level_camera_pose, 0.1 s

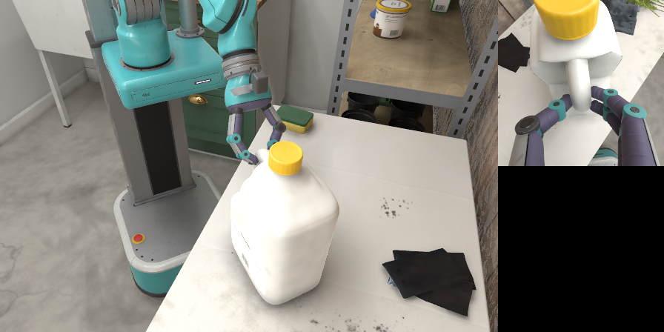R 18 391 476, 22 79 -57, -93 0 -36, 16, tips 0 -15 122, 10 15 123, -10 16 123. Camera 606, 0 66 75, 100 0 0
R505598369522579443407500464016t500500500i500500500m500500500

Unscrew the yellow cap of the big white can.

R505598368522579442406500465001t500527485i500479490m500477490
